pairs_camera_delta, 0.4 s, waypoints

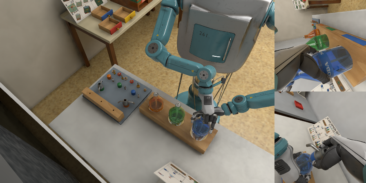R 331 120 977, 9 58 81, -6 81 -58, 34, tips 16 21 124, 24 70 125, 7 70 125. L 345 183 1075, -46 88 14, 77 48 -42, 88, tips 15 5 125, 21 -99 126, 5 -98 125. Base. Camera 1896, -9 -57 -82

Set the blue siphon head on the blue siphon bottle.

R: position x=+0 y=+3 z=+4 grip=-15 thumb thumb_x=+1 thumb_y=+26 thumb_z=-8 index index_x=-2 index_y=-14 index_z=-4 middle middle_x=-1 middle_y=-11 middle_z=-4 | L: position x=+0 y=+0 z=+0 rotation rx=-0.1 ry=+0.2 rz=-0.2 grip=-15 thumb thumb_x=-1 thumb_y=-24 thumb_z=+2 index index_x=-1 index_y=+12 index_z=+2 middle middle_x=+1 middle_y=+11 middle_z=+0 | base forward=+0 left=+0 turn_left=+0.0
